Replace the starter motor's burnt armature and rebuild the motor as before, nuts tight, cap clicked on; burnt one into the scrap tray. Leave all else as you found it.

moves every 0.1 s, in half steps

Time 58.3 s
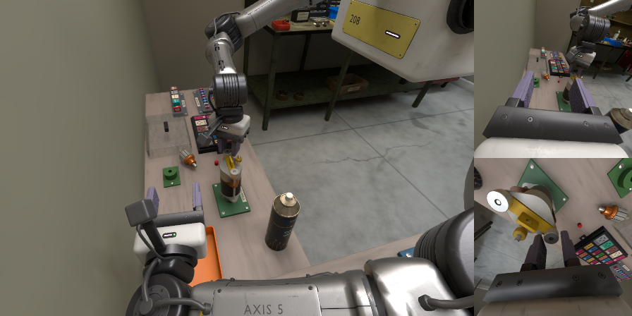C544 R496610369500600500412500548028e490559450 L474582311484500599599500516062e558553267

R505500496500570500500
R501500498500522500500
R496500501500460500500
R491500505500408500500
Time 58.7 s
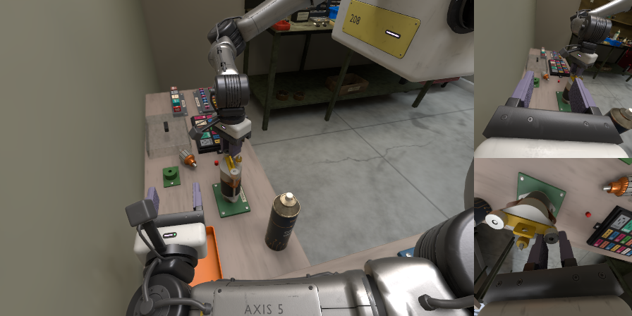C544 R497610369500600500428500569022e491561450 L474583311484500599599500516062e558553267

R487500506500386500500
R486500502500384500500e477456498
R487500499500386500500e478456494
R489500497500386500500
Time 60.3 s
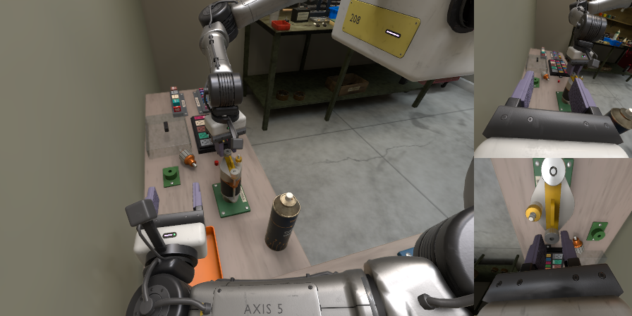C544 R494610369500600500407500463028e486551450 L474583311484500599599500516062e558553268

R513500501500614500500e514530506
R512500499500614500500e516532504
R512500497500616500500e519536501
R511500495500608500472
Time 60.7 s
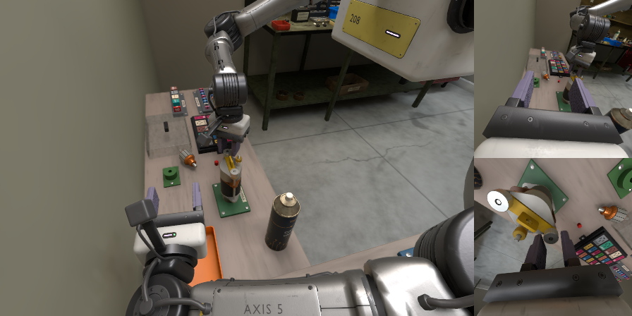C544 R496610369500600500412500548028e489558450 L474583311484500599599500516062e558553267

R507500496500570500500
R501502498500522500500
R494500502500460500500
R491500505500408500500
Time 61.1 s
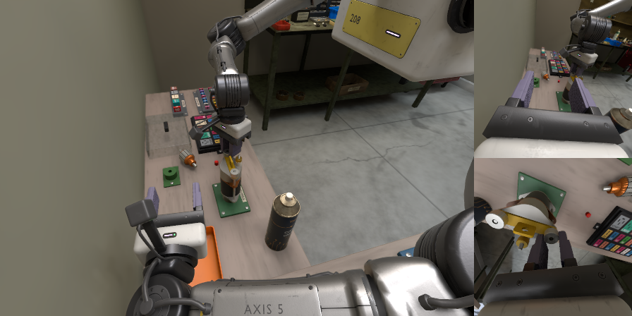C544 R497610369500600500427500569022e491560450 L474582311484500599599500516062e558553267

R487500506500386500500
R486498502500382500500e477456498
R487498499500382500500e478456494
R488498495500382500500e481458491
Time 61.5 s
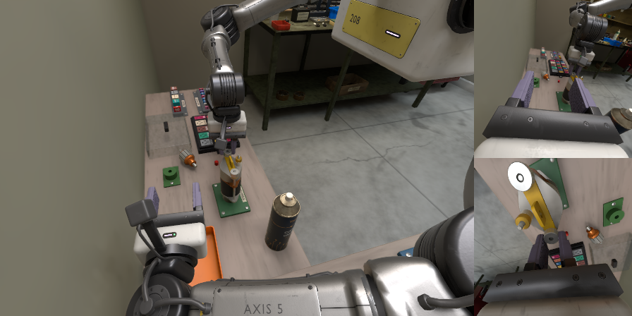C544 R494610369500600500402500480021e486552450 L474583311484500599599500516062e558553267

R490498493500382500500
R492498492500384500500
R495498489500384500500
R497498488500390500500
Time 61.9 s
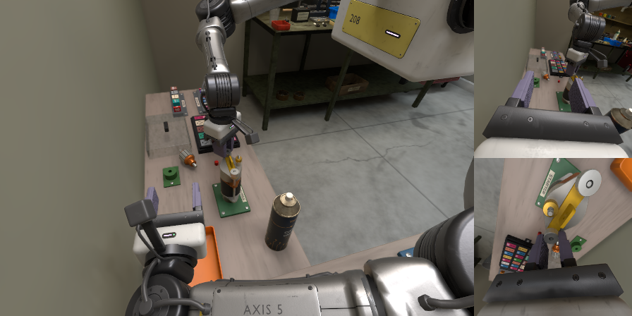C544 R492610368500600500454500411021e483545447 L474582310484500599599500516062e558553267

R500496494500432500500
R501494498500476500500
hold
hold
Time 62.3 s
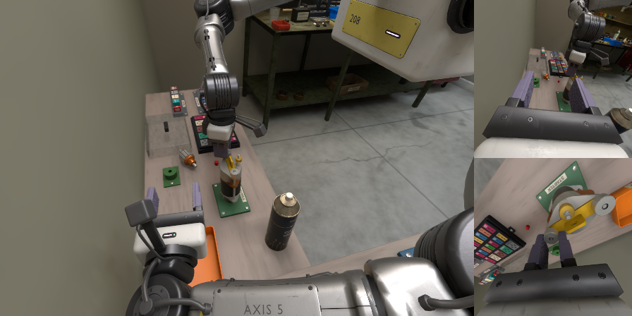C544 R491610367500600500483500401021e483543445 L474582310484500599599500516062e558553267

R502496501
R502498501500500500510
R502498501500500500507
hold
R502498501500502500500
R501500502500510500500
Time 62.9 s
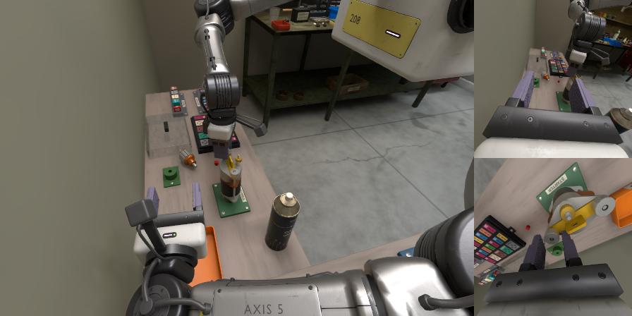C544 R492610367500600500483500401030e483543445 L474582311484500599599500516062e558553267

R502500506500550500500
R505500509500594500500e506520515
R507500510500614500500e509524516
R509500510500618500500e511530516
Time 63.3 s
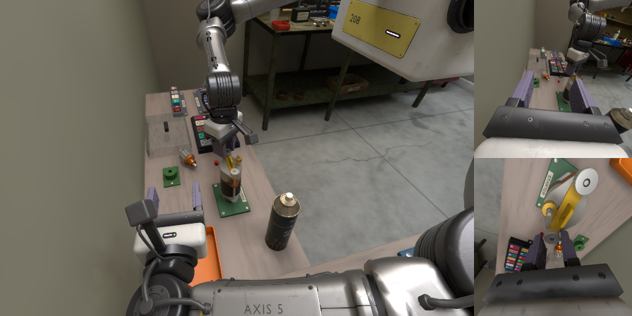C544 R493610369500600500431500427028e484546448 L474582311484500599599500516062e558553267

R510500506500618500500e512532513
R511502503500618500500
R513500501500616500500
R514500498500616500500
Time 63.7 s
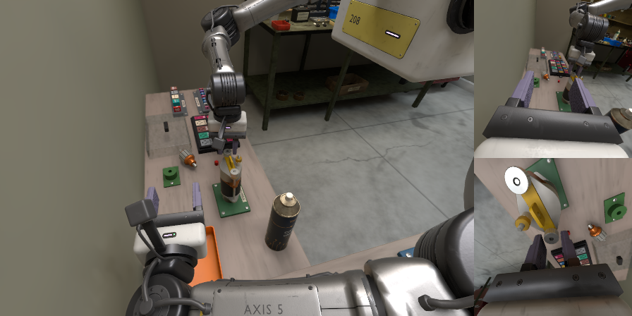C544 R495610369500600500400500508028e487554450 L474582311484500599599500516062e558553267

R513500496500618500500
R511502495500610500472
R505502496500568500500e512518497
R501500498
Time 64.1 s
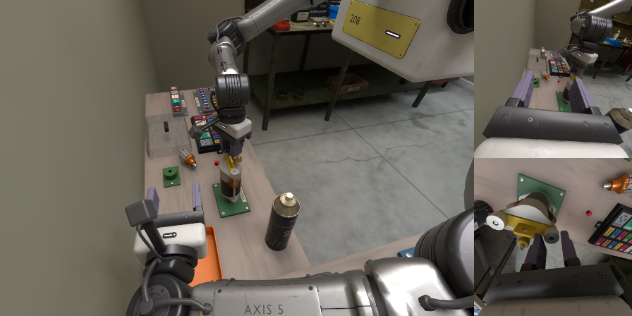C544 R498610368500600500432500573028e491562450 L474582310484500599599500516062e558553267

hold
R500500500500500500500
hold
R501500502500492500500
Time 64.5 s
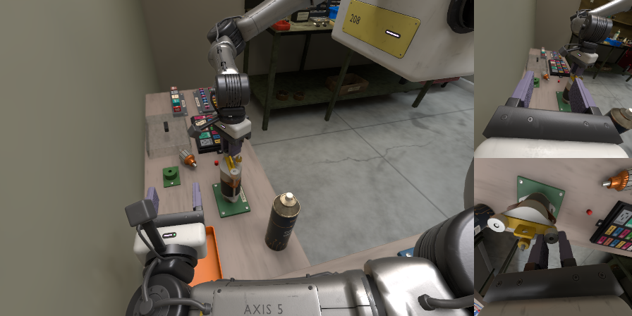C544 R497610368500600500433500574021e491561450 L474583310484500599599500516062e558553267

R495500504500450500500
R491500507500406500500
R489500505500388500500
R488500503500384500500
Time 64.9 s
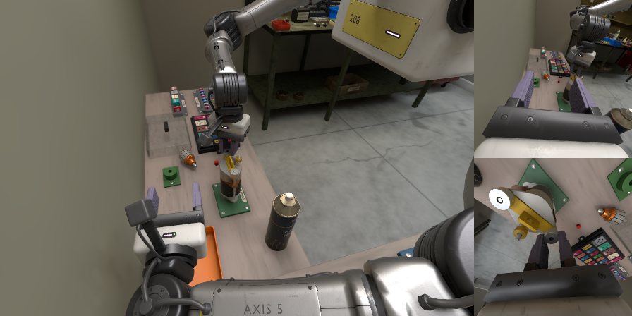C544 R496610369500600500406500535021e488556450 L474582311484500599599500516062e558553267

R487500499500382500500
R489500497500382500500e480458489
R490500494500382500500
R492500492500382500500
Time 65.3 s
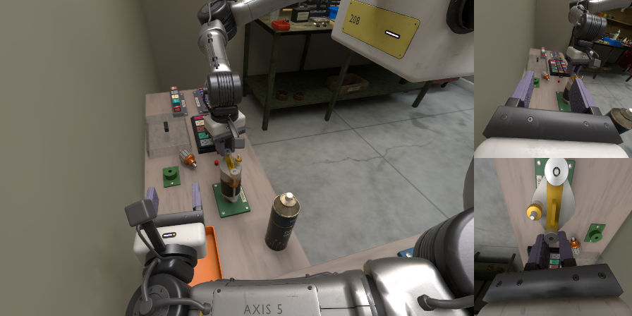C544 R493610369500600500420500439021e484547448 L474582311484500599599500516062e558553267

R493500490500382500500
R497500488500392500500
R500498494500434500500
R501496498500476500500
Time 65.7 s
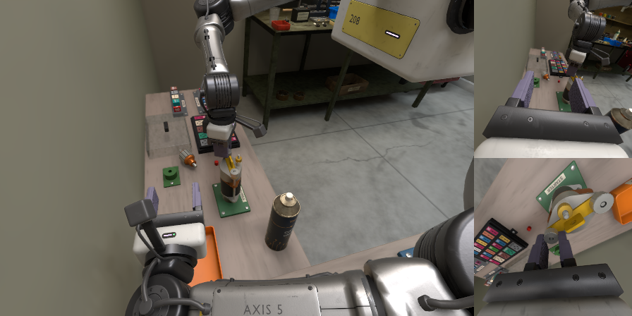C544 R492610367500600500481500402021e483543445 L474582310484500599599500516062e558553267

R500496500
hold
hold
R502478499500506500500
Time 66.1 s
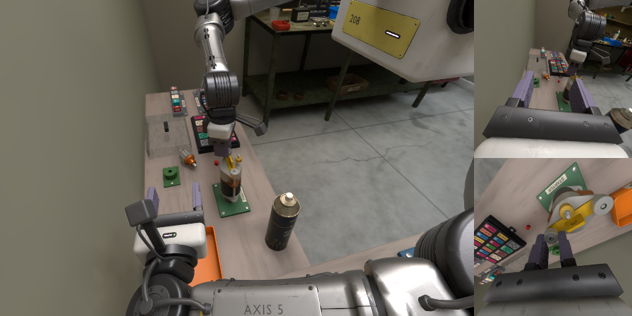C544 R492609367500600500483500401021e482542445 L474582310484500599599500516062e558553267

R506454500500512500500
R528442503500526500500e491472507
R550442507500540500500
R577466509500544500500
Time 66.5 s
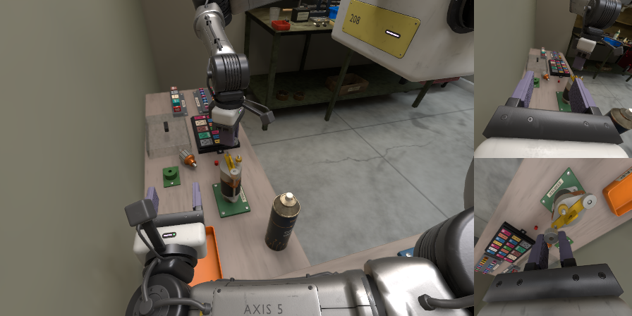C544 R498598367500600500465500406021e481538446 L474582310484500599599500516062e558553267

R594498511500544500500
R598528510500544500500
R588548509499544498500
R568570506499544498500
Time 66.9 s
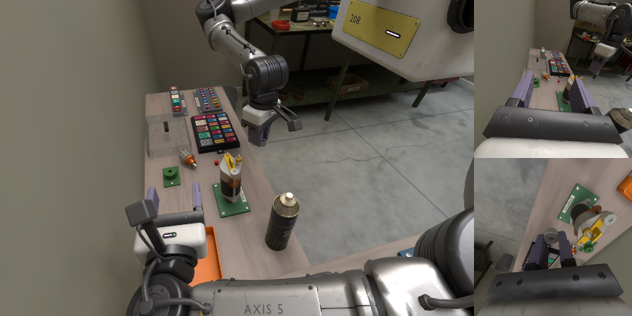C544 R518602369500600500436500423021e484547444 L474582310484500599599500516062e558553267

R547588505502542499500
R526598503500540500500
R509604502500538500500
R500604500500538500500e535556507
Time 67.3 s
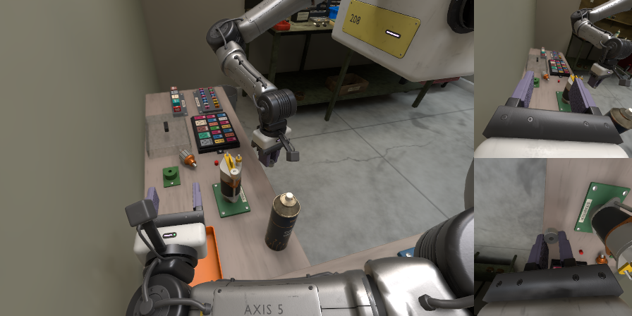C544 R524623370500600500415500447021e492562444 L474582311484500599599500516062e558553267

R500602500500536500500e537552504
R500592500498532501500e537548504
R500580500498526501500
R500556500500516500500
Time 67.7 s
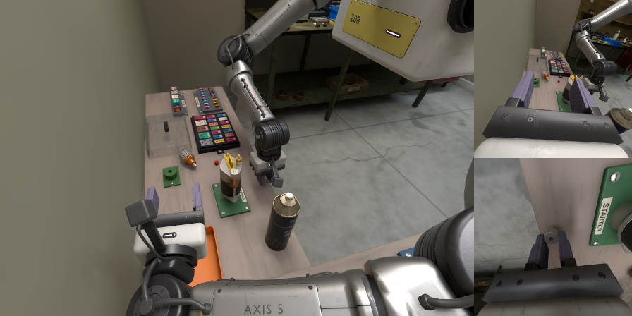C544 R525644370500600500405500469021e500573444 L474583311484500599599500516062e558553268

R500532500500508500500
R498512501
R500504500
hold
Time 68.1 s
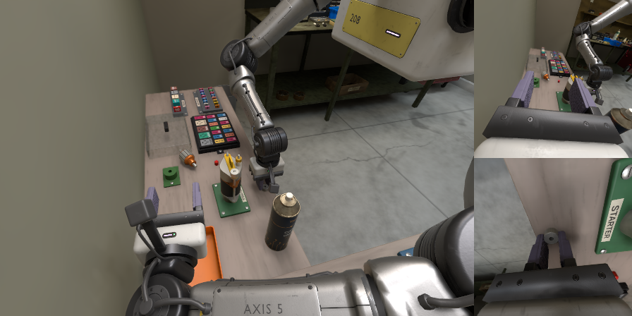C544 R524648370500600500404500473021e502575444 L474582311484500599599500516062e558553268

hold
R500500500
hold
hold
hold
R500500500500500500510
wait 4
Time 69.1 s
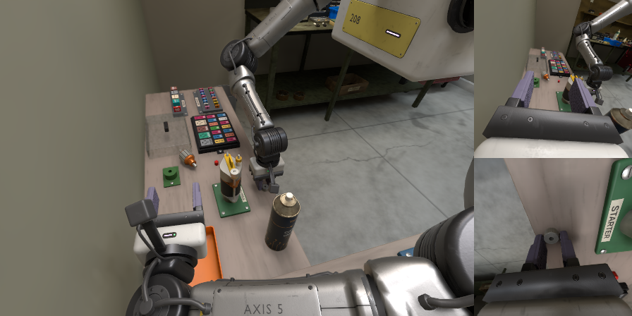C544 R524648370500600500404500473031e502575444 L474582311484500599599500516062e558553268

hold
R500492500500502500500
R500470500500506500500
R500444500500512500500
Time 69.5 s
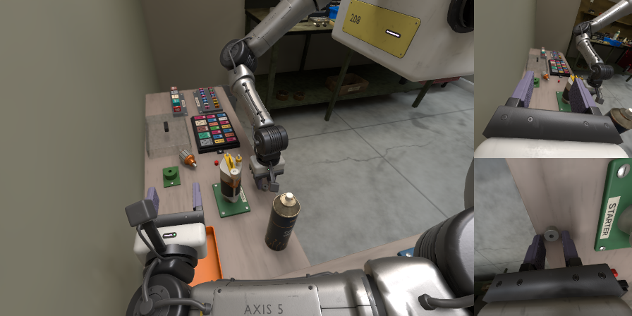C544 R525645370500600500403500475031e501574445 L474582310484500599599500516062e558553268

R500418500500522500500
R500402500500532500500
R498396501500536500500
R500396500500536500497e479472500
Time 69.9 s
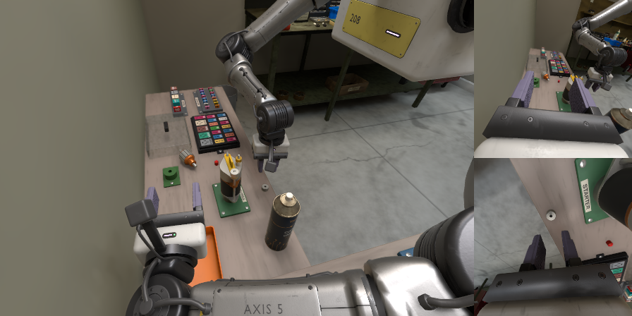C544 R525625370500600499400500496031e498570447 L474582310484500599599500516062e558553268

R500396500500534500500
R495400495502534499500
R483412484502536499500
R466432468500538500500
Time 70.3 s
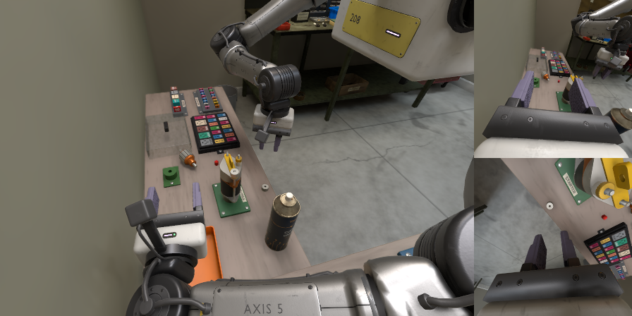C544 R523603369500600500403500523028e494564445 L474583311484500599599500516062e557553268

R444456447500536500500
R430476435500536500500
R424484428500536500500
R427492431500534500500
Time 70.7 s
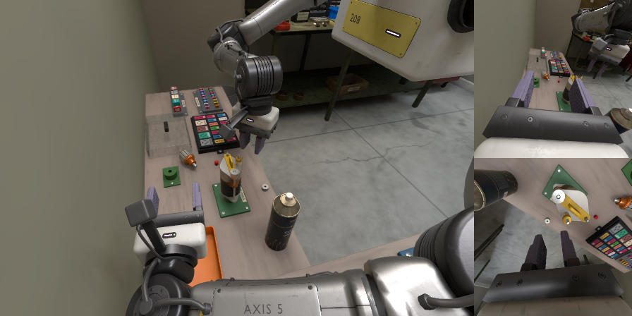C544 R509596356500600500413500549028e492560435 L474582311484500599599500516062e557553268

R436506441500534500500
R452526455498534501500
R475556476498532501500
R492570492501526502500
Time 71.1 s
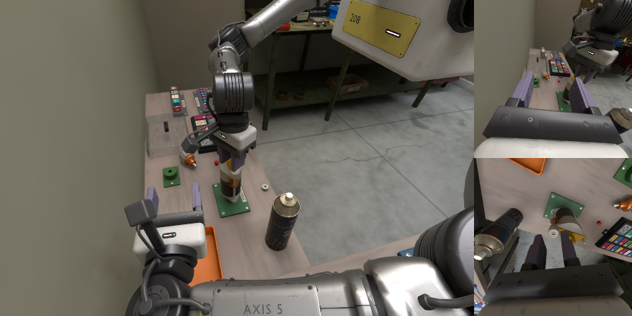C544 R498602346500600500428500569028e495562428 L474582310484500599599500516062e557553268

R499558498501514502500e513520501
R499536498498506501500
R498516501
hold
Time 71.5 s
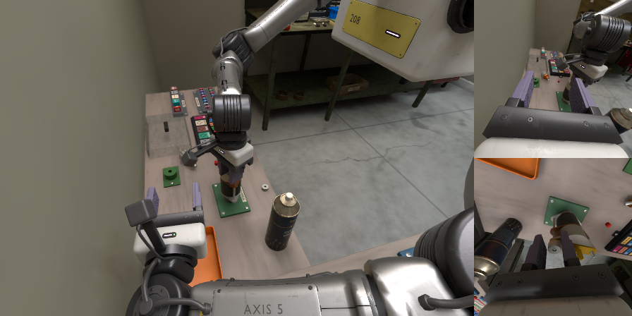C544 R498611346500600500433500574028e497565428 L474582311484500599599500516062e558553267

hold
hold
R500500500500500500472
hold
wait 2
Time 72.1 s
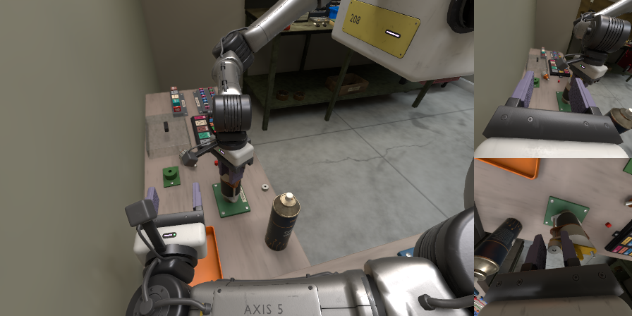C544 R498611346500600500433500574023e497565428 L474582310484500599599500516062e558553267

hold
hold
R501500498500482500500
R505500495500436500500
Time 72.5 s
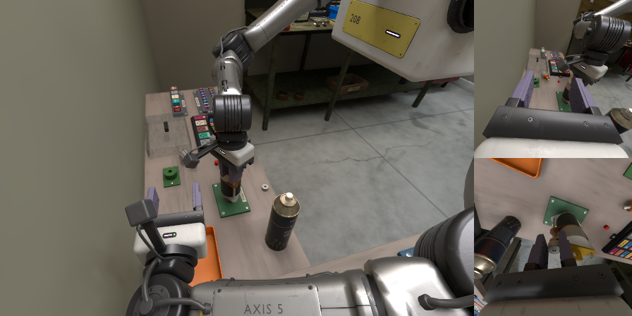C544 R498611345500600500425500566021e497564428 L474583311484500599599500516062e558553267

R509500493502398499500
R511500495502388501500
R512500497501386502500
R512500499500384500500e482464495
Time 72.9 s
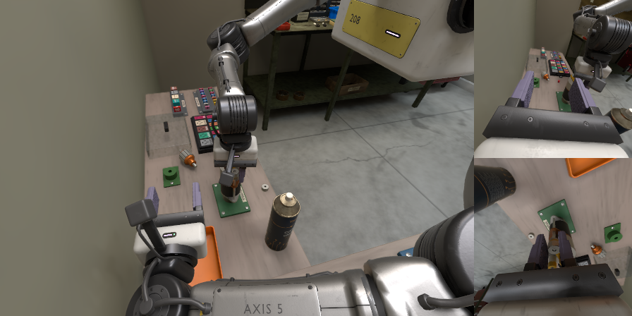C544 R501611345500600500401500486021e494558426 L474583311484500599599500516062e558553268

R513500503500384500500e482464497
R512500505500384500500e485470498
R510500507500384500500e485472500
R508500508500386500500e486472502
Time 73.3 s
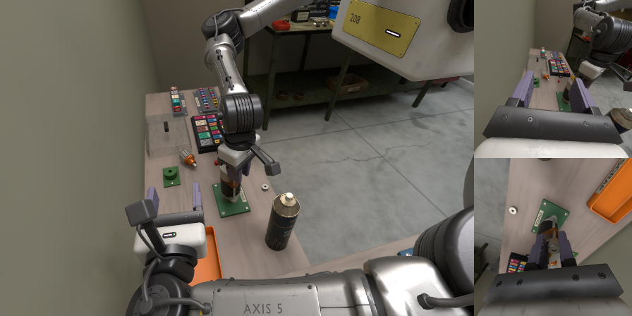C544 R503611346500600500448500415021e490551425 L474583311484500599599500516062e557553268

R507500509500402500510e488474501
R504500505500442500507
R502500499500496500500
R498500494500558500500
